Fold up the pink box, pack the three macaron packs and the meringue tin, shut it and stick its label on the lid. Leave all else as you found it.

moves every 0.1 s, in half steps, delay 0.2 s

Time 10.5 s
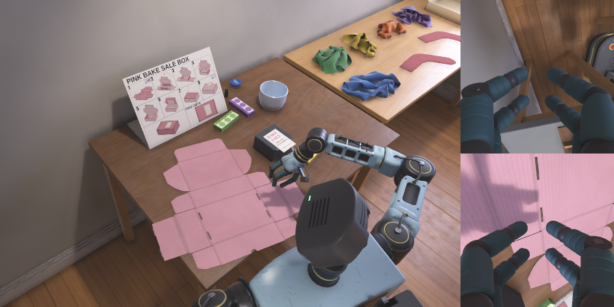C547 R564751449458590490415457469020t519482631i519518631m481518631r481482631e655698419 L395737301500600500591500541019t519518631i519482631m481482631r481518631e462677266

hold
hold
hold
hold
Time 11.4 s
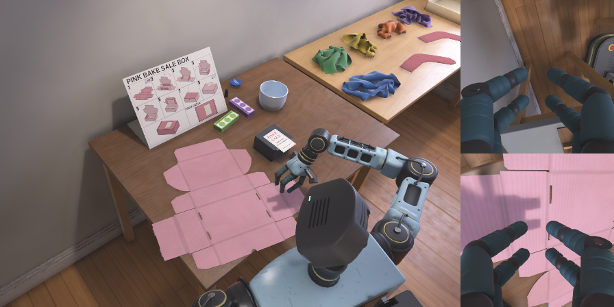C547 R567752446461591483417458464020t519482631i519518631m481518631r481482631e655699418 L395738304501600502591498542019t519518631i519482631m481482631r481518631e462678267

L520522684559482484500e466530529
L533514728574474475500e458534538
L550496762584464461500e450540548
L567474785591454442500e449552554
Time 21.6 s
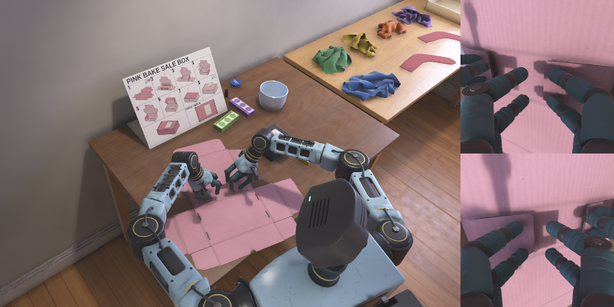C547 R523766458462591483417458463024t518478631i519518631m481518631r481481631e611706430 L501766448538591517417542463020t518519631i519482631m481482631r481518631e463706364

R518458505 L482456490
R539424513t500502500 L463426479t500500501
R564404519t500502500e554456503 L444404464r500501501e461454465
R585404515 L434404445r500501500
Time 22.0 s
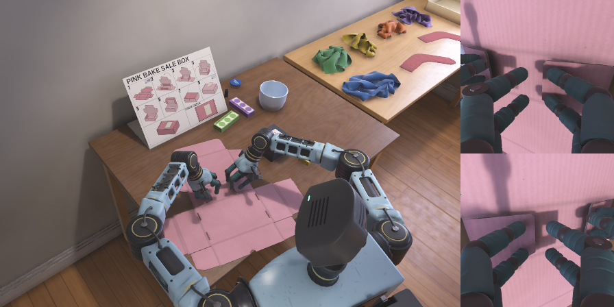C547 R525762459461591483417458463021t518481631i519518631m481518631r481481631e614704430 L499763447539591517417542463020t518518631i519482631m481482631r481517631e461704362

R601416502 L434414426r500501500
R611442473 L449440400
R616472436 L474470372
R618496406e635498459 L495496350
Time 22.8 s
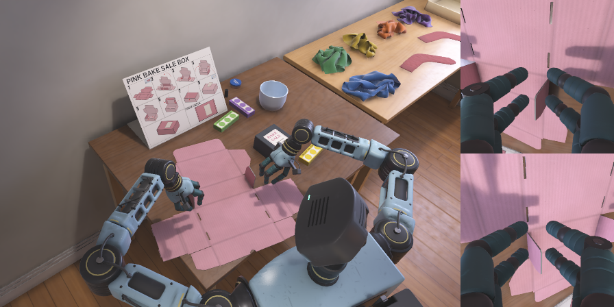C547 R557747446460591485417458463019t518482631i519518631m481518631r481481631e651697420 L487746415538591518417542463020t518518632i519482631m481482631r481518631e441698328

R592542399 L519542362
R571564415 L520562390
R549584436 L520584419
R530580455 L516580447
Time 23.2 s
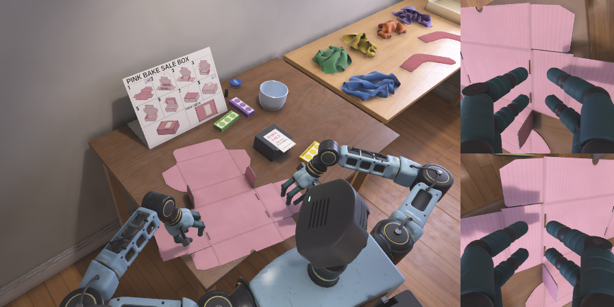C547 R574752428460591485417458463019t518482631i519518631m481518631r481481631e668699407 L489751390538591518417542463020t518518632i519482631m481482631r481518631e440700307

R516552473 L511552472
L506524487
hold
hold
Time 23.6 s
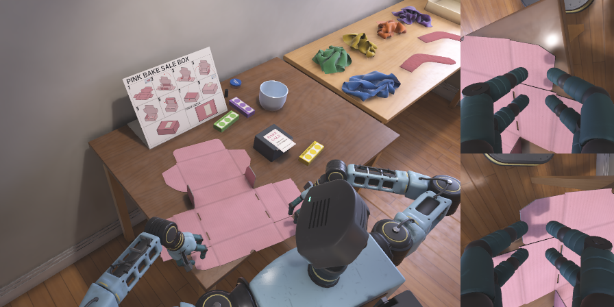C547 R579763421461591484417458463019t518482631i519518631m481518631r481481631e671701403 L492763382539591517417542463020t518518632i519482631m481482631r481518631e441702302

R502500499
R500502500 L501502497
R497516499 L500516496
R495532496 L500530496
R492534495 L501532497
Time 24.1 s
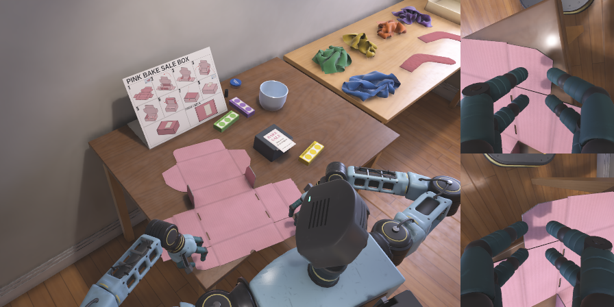C547 R579764420461591483417458463019t518482631i519518631m481518631r481481631e671701403 L492764381539591517417542463020t518518632i519482631m481482631r481518631e441702302

R491526494 L504526500
R489514493 L511514502
R486504490 L515504505
R487496491 L515496505
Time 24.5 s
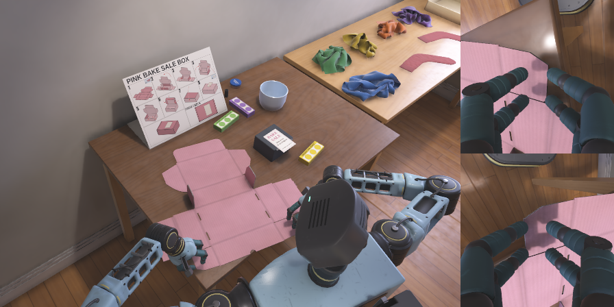C547 R578769420461591483417458463019t518482631i519518631m481518631r481482631e669702405 L492769381539591517417542463020t518518632i519482631m481482631r481518631e440703303

R489490493500498500500 L512488504
R491482494 L511480502t500499499
R491474494t500502499r500502500 L509472504
R490462492 L514464503t500496498r500496499
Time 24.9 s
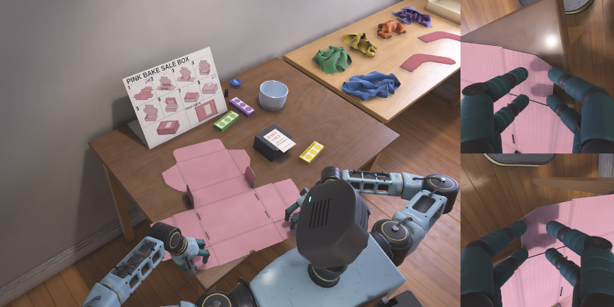C547 R576768419462591483417458463022t518480632i519518631m481518631r481480632e668702406 L494768382538591517417542463023t518521632i519482631m481482631r481521632e440703305

R484456489t500505498r500505499 L518458505t500495498r500495499e496486509
R474452486t500506498r500506498 L527452509t500493499r500494499
R467450481t500507498r500507498 L535450514r500492499
R457454477t500506498i500495498m500495498r500509497 L545454519501500497500t500491499
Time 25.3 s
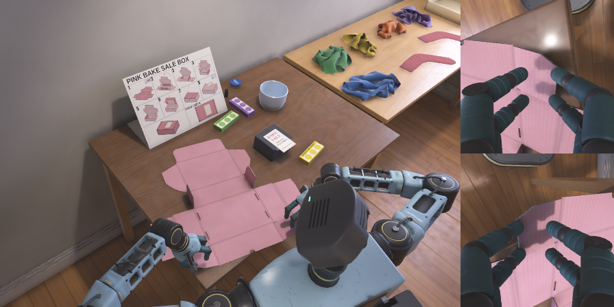C547 R575762419462591484417459463024t518477632i519518631m481518631r481477632e668701407 L495762382538591517417541463024t518522631i519482631m481482631r481523632e440701306

R448462474t500509497i500491497m500491497r500513496 L553462523t501490498r500490498
R440472469t500508498e457490541 L559472526r500490498
R436486467t500507499i500493498m500493498r500512497 L566486529t501492498r500491498
R435498468t500503500i500495498m500495498r500508498 L566498529
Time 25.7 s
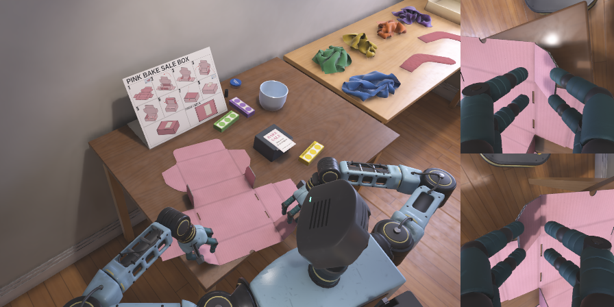C547 R569753416463592484417460462015t518482629i519513629m481513629r481481630e663699412 L501753385537591517417540463019t518518631i519482631m481482631r481518631e440699313

R437508469t500501501i500496498m500496498r500506499 L563508529t500502501r500502501
R443518470t500500501i500496498m500496498r500504499 L559518526t500505503r500506503
R447528472t500496502i500501500m500501500r500500501 L555528524t500508503r500508503e512508564
R451538474t500493503i500503501m500503501r500496502 L550540523t500510504r500511504e513512558
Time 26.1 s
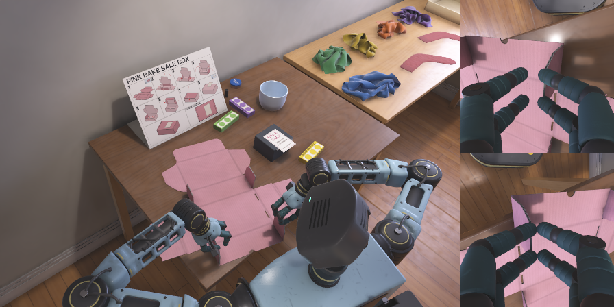C547 R558752411462591483417459462000t518493626i519507627m481507627r481493627e654699419 L511752390538591517417542463010t519508628i519482631m481482631r481508628e441700324

R456548476t500492504i500505502m500505502r500494503 L545548519t500513504r500513504e510514550
R461556480t500491504i500505502m500505502r500492504e459518521 L538556516t499515505r500515505
R466554484t500491504i500508503m500508503r500488505 L533558515t499514504
R475544487i500507502m500507502r500489503 L527544509r500503501
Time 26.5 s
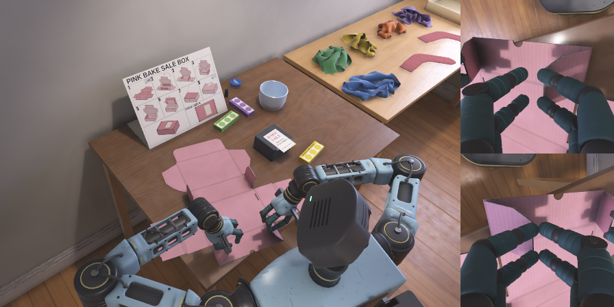C547 R550759407462591483417458463006t518489629i519511629m481511629r481491628e646702423 L520758394538591517417542463017t519515630i519482631m481482631r481514630e443702334

R485534488i500505501m500505501r500489502 L519534504r500498499
R493520493t500498500r500492501 L511520502t500501500
Lt500499499
Rr500497501
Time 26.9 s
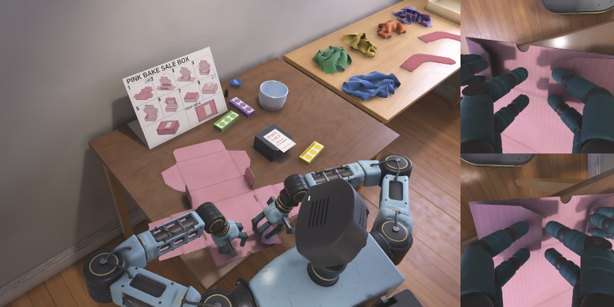C547 R546766406462591483417458463019t518483631i519518631m481518631r481480631e642704425 L524765395539591517417542463025t518523632i519482631m481482631r481520632e444704338

L504506500t500499500
R503496501r500498501 L502498499t500498500
R507484503r500499501 L495486496
R520456509 L480458491t501498500
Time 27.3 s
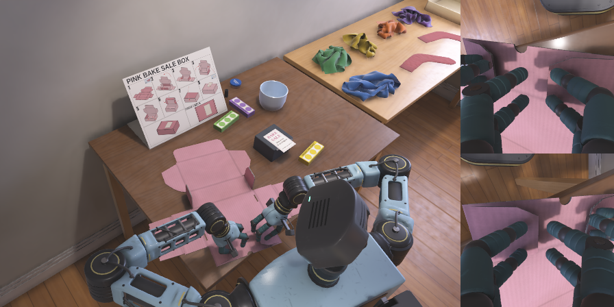C547 R546766406462591484417458463020t518482631i519518631m481518631r481480631e642704425 L524765395538591516417542463023t518521631i519482631m481482631r481518631e445704338

R537426517r500500501 L463428483t501498500
R557408530r500501501 L439408475
R574404546 L416404473
R585422567r500503499 L393422478
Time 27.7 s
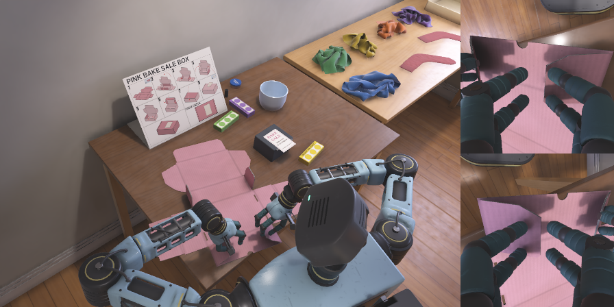C547 R551756408461591484417458463020t518482631i519518631m481518631r481479632e648700422 L518756394539591517417542463021t519519631i519482631m481482631r481518631e442701331

R591448584501500497500 L377448485499500503500
R592480605 L360482496498500504500
R594506618501500494500 L350506505
R595522627503500493500 L343522510496500505500
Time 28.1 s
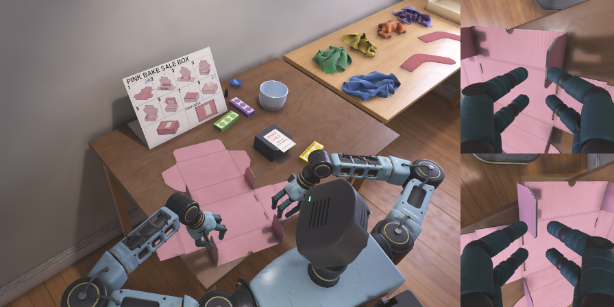C547 R565746421462591484417458463020t518482631i519518631m481518631r481482631e661698414 L499746391538591518417542463020t519518631i519482631m481482631r481518631e440698316

R593530628503500493500 L341530511497500507500
R585536624503500493500e507502496 L351538511497500507500
R575548611e498504504 L367548514
R552566590e487508513 L398568515499500506500e499508513
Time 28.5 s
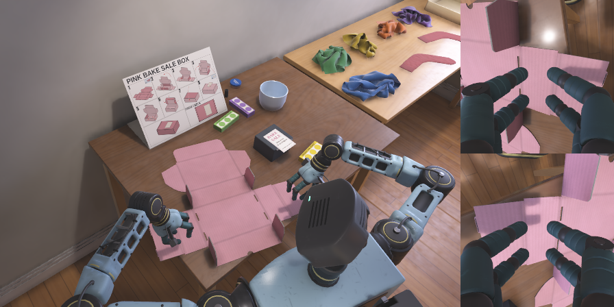C547 R580751442464592484416461462020t518482631i519518631m481518631r481482631e665699410 L474750394536592516416540462020t519518631i519482631m481482631r481518631e440699310

R532580565e480516517 L431580518
R515564538e484512515 L463564512
R506538517 L483538506
hold
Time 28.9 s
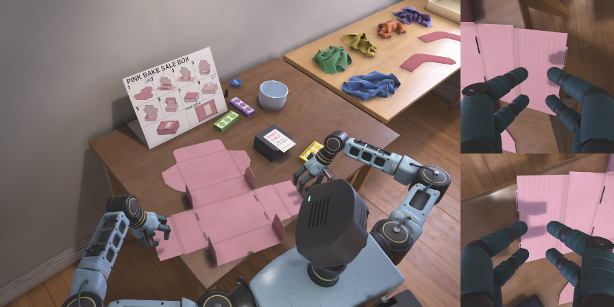C547 R587762454465592484416462462020t518482631i519518631m481518631r481482631e663701412 L460762397535592515416538462020t519518631i519482631m481482631r481518631e440701312

hold
R502500499502500499500
hold
hold
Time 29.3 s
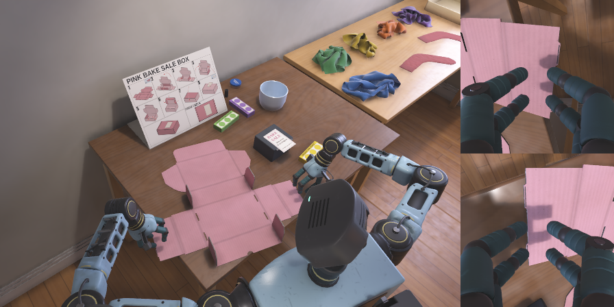C547 R587764455466593485416462462020t518482631i519518631m481518631r481482631e662701412 L459764397534593516415538462020t519518631i519482631m481482631r481518631e440702313

R495514489500502500500 L492514503500502500500
R490528480500506500500 L484528505500504500500
R488534481 L487532506
R490526488 L495526503
R489516490 L507516503
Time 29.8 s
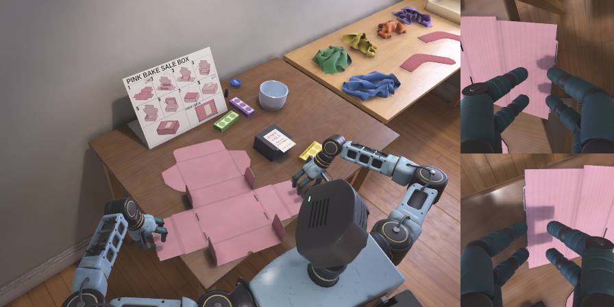C547 R586766453466593486415463463020t518482631i519518631m481518631r481482631e662702412 L458766398535593515415538463020t519518631i519482631m481482631r481518631e440703314

R487506491 L514506503
R487498491 L515496505
R489490493 L512488504t499500500
R489482493 L509480504
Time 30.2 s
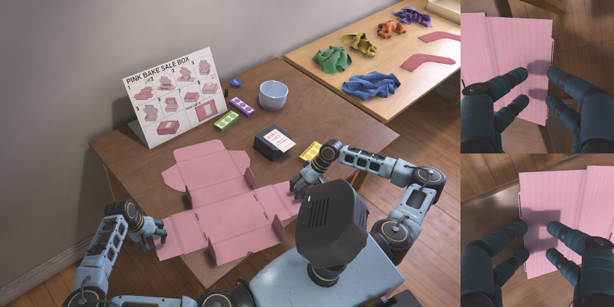C547 R584769452466593486414463464020t518482631i519518631m481518631r481482631e662702413 L459769399534593515415537463021t519519631i519482631m481482631r481519631e440703315

R490474495 L508474502t499498500
R489466493t500503499 L511464502t500497499r500497499
R487460491t500505499r500504499 L515458505t500495499r500496499
R481454488r500506499 L521454508t500494498r500495499
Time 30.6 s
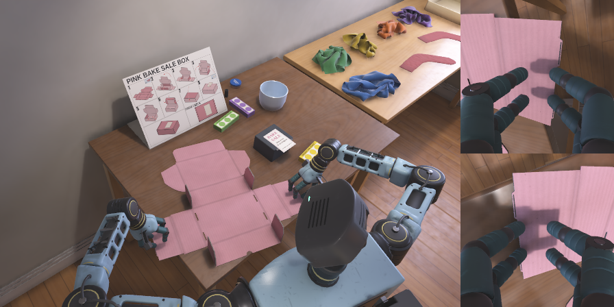C547 R583766452466593486414463464024t518478632i519518631m481518631r481478632e662702413 L460766399534593515415537463023t518521632i519482631m481482631r481521632e440702315

R473450487t500507499 L529450512t500493498r500493499
R463452483t500508498r500508498 L537452514t500492498r500493498
R456456478t500509498r500509498 L547456518t500491498r500492498
R449464475t500511498r500510498 L553466521t500490498r500491498
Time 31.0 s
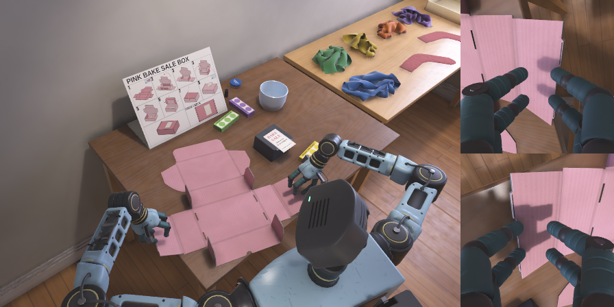C547 R581759451466593486414464464025t518477632i519518631m481518631r481477632e661700414 L462758400533593515414536463024t518523632i519482631m481482631r481522632e440701316

R442474473r500510498 L557474523t500490498r500491498
R440486472t501510498r500509498 L561486525e500492531
R439496470 L561496525
R440502472t501500500 L561502525r500501501
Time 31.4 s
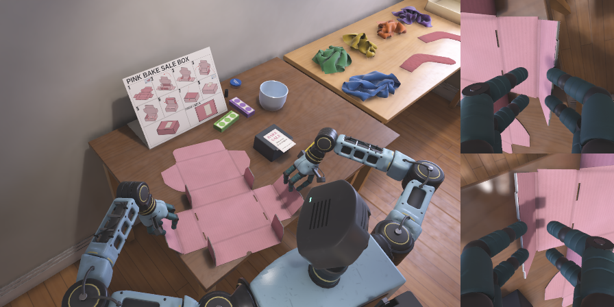C547 R573751447467593487414464464016t518486630i519518631m481518631r481486630e657699417 L470751404533593514414536463016t518514630i519482631m481482631r481514630e440699321

R442508473t500497502r500497501e466496521 L558508525t500503501r500504502
R446512475t500494502r500494502 L554512522t500505502r500506502
R456514478t500493502r500493502 L545514519t500506502r500507502
R481504488t500492502r500492502 L521504508t501507502r500508502
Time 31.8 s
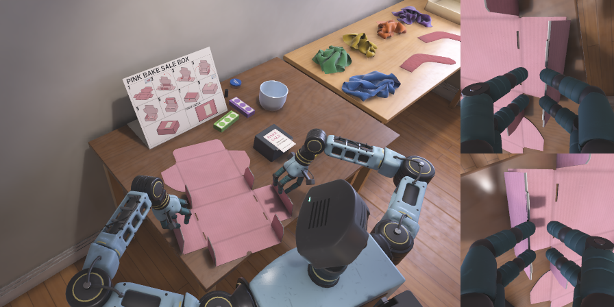C547 R563751443466593486414463464012t519490629i519518631m481518631r481490629e651698421 L479751408534593514415537463013t518511629i519482631m481482631r481511629e441698326

R510490501t500492502r500492502 L492490495t501507502r500508502
R543470515t500492502r500492502 L458470479t500507502r500508503
R564458526t499492502r500493502 L439458470t500506502r500508502
R553464521t499494502r500494502 L448464474t500505502r500506502
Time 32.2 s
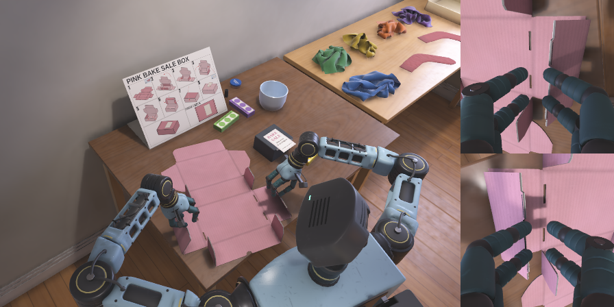C547 R561751442465593486414463464017t519485630i519518631m481518631r481484630e651698421 L482751409534593515415537463017t519516630i519482631m481482631r481516630e441698326

R532476510t500500501r500500501 L470476483t499500500r500500499
Rt500503499r500502499 Lt500498499r500497499
Rr500503499
hold
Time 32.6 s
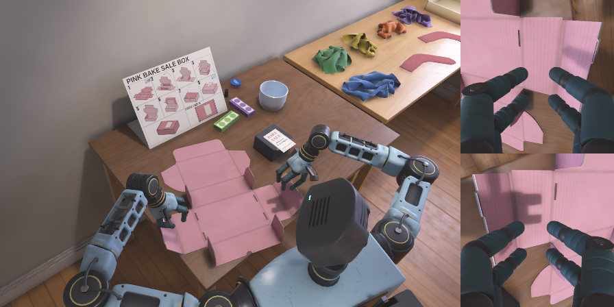C547 R568746445465593486415462464023t518479632i519518631m481518631r481479632e656697418 L474746405535593515415538463022t518520632i519482631m481482631r481521632e440697322

Rt500501500 Lt500499500
R487496501503500493500 L522498505499500506500t500512500i500488500m500487500r500511500
R461490506508500483500 L557496516494500516500t500524500i500476500m500476500r500524500
R435484510512500474500e411476547 L589496529489500524500t500526500i500474500m500473500r500526500
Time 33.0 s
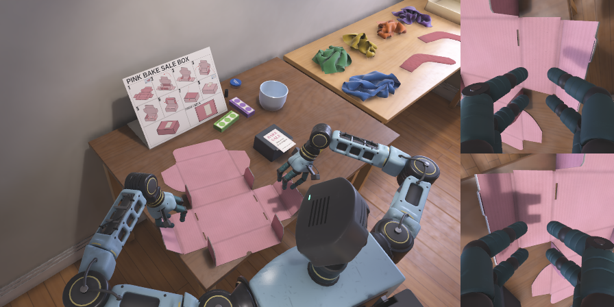C547 R568746445465593486414463464020t518482631i519518631m481518631r481481631e655697418 L474746405534593515415537463021t519519631i519482631m481482631r481519631e440697322

R422482511514500470500e389466549 L610496535486500530500e530474611
R417480510515500467500 L616494538487500532500e544466621
R417478510516500466500 L618494537487500532500
R421482510516500469500 L611500534489500531500
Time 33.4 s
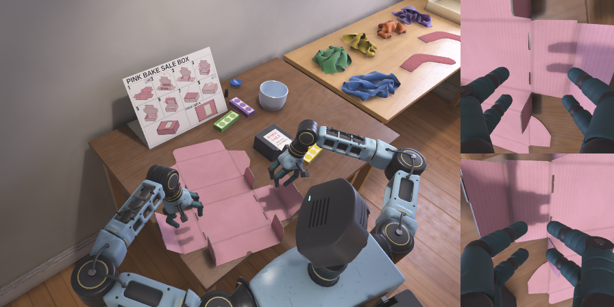C547 R559744448479597491410477462020t518482631i519518631m481518631r481481631e639692426 L488745410522597509411523462072t519545631i519457632m481457632r481543631e445694338

R430492513514500474500 L601512528489500528500
R444508516510500482500 L583528523491500523500
R461520520508500490500 L563540517
R472530523 L545552512
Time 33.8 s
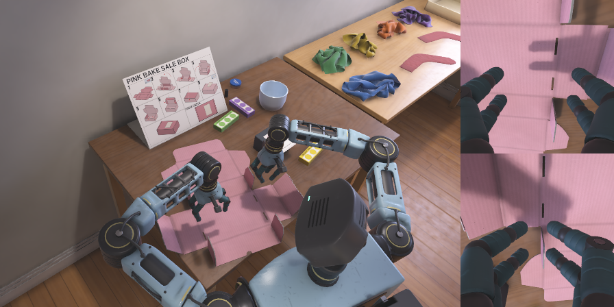C547 R546742450497600498408497461020t518482631i519518631m481518631r481481631e620688429 L505746415504600501408504461075t519546631i519455631m481454631r481545631e456690357

R478536526 L532562506
R485532521 L525570503e517526520
R491520513e484508501 L520572502
L517568501
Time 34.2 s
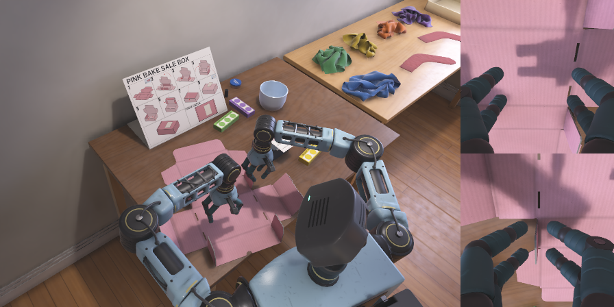C547 R541747455500600500408500461020t518482631i519518631m481518631r481481631e613691430 L513755417500600500408500460075t519546631i519455631m481454631r481546631e461694363

L514556500
R501500497 L509546499
L503534498
L502530499
